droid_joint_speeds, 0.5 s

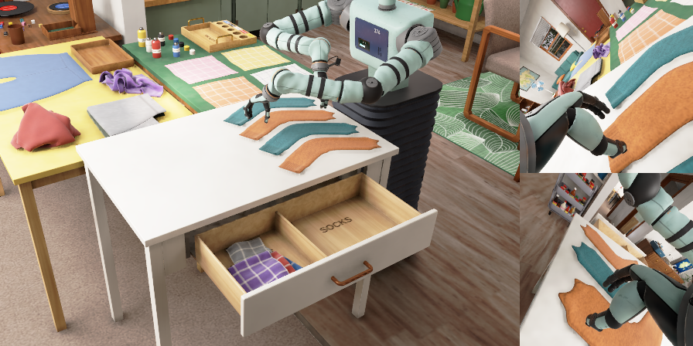R joints 71 39 -69 130 69 -81 69, 350 33 908, 1 2 -100, 50 87 3, 52, tips 13 7 104, 18 71 105, 3 71 105. L joints 74 26 -46 60 -124 73 136, 632 17 908, 1 -3 -100, -47 88 -3, 52, tips 13 -7 104, 18 -72 105, 3 -72 105. Torso joints 228. Base. Camera 1611 1528 1853, -46 -70 -55, -84 54 2

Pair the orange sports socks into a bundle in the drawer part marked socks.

[-0.11, -0.05, -0.08, -0.13, -0.12, 0.11, -0.16, 0.36, 0.000, 0.000, 0.000, 0.000, 0.000, 0.000, 0.000, 0.000, 0.000, 0.01, -0.14, -0.02, -0.31, 0.08, -0.07, -0.23, 0.36, 0.000, 0.000, 0.000, 0.000, 0.000, 0.000, 0.000, 0.000, 0.000, 0.000, 0.000, 0.000, 0.000]
